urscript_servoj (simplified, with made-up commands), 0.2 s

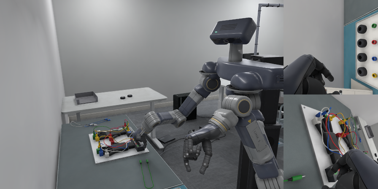R joints 1 42 -53 79 -8 -115 68, 497 -101 859, -18 -25 -95, 81 -59 0, 11, tips 16 28 125, 15 65 126, 6 44 74, -10 40 66, -22 39 60. L joints 96 43 -39 136 51 -104 -41, 321 446 1073, 20 61 -77, -95 31 0, 12, tips 15 -28 125, 15 -67 126, 6 -44 74, -10 -40 66, -22 -39 59. Torso joints 580. Base. Camera 462 993 1451, 2 -97 -25, -100 -1 -4
right: servoj([0.0226, 0.7301, -0.9296, 1.3837, -0.1464, -2.0086, 1.1885])
right: rq_move(225)
right: set_thumb([0.016, 0.028, 0.125])
right: set_index([0.015, 0.065, 0.126])
right: set_middle([0.006, 0.044, 0.074])
right: set_ring([-0.010, 0.040, 0.066])
right: set_little([-0.022, 0.039, 0.060])
left: servoj([1.6705, 0.7549, -0.6793, 2.3824, 0.8824, -1.8164, -0.7097])
left: rq_move(224)
left: set_thumb([0.015, -0.028, 0.125])
left: set_index([0.015, -0.067, 0.126])
left: set_middle([0.006, -0.044, 0.074])
left: set_ring([-0.010, -0.040, 0.066])
left: set_little([-0.022, -0.039, 0.059])
set_torso([0.580])
set_base([0.000, 0.000, 0.0000])

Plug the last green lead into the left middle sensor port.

right: servoj([-0.0228, 0.7721, -0.9828, 1.3142, -0.1300, -1.9983, 1.1037])
right: set_thumb([0.016, 0.029, 0.125])
right: set_index([0.015, 0.066, 0.126])
right: set_middle([0.006, 0.044, 0.073])
right: set_little([-0.021, 0.040, 0.060])
left: servoj([1.6698, 0.7569, -0.6781, 2.3818, 0.8839, -1.8172, -0.7084])
left: rq_move(223)
left: set_middle([0.006, -0.043, 0.074])
left: set_ring([-0.010, -0.041, 0.066])
set_base([0.000, 0.000, 0.0001])
